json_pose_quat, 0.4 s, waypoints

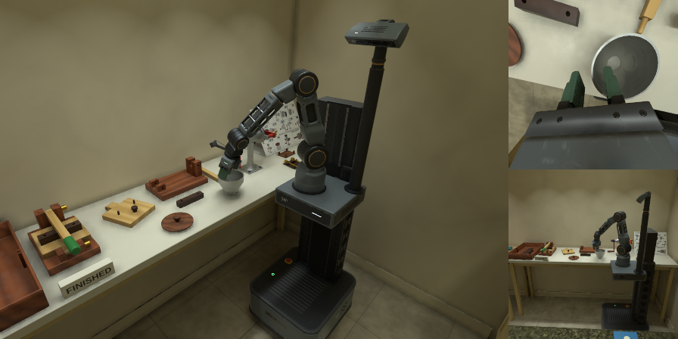R 342 -266 140, 9 -37 -92, -92 -38 6, 34. Base. Camera 1130 623 745, -66 -60 -44, -68 74 2
{"arm": {"position": [0.342, -0.266, 0.140], "rotation": [0.134, 0.819, -0.539, 0.143], "gripper": 0.034}, "base": [0.000, 0.000, 0.000]}

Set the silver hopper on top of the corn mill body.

{"arm": {"position": [0.341, -0.266, 0.089]}}
